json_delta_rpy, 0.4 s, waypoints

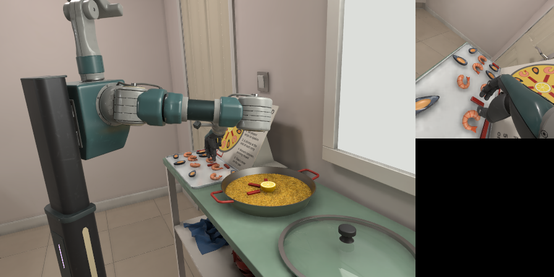R 499 -90 52, -1 1 -100, 52 85 0, 20, tips 15 29 125, 23 63 125, 6 64 126, -10 40 66, -21 39 60. Base. Camera -451 -848 475, 75 61 -27, 61 -79 -7

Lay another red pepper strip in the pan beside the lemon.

{"arm": {"position": {"x": -2.0, "y": 13.4, "z": -25.6}, "rotation": {"roll": 0.2, "pitch": -0.2, "yaw": 0.4}, "thumb": {"thumb_x": 0.0, "thumb_y": 0.1, "thumb_z": 0.0}, "middle": {"middle_x": 0.0, "middle_y": 0.1, "middle_z": 0.0}, "ring": {"ring_x": -0.1, "ring_y": -0.1, "ring_z": -0.3}, "little": {"little_x": 0.2, "little_y": 0.0, "little_z": 0.1}}, "base": {"forward": -0.1, "left": 0.1, "turn_left": 0.0}}
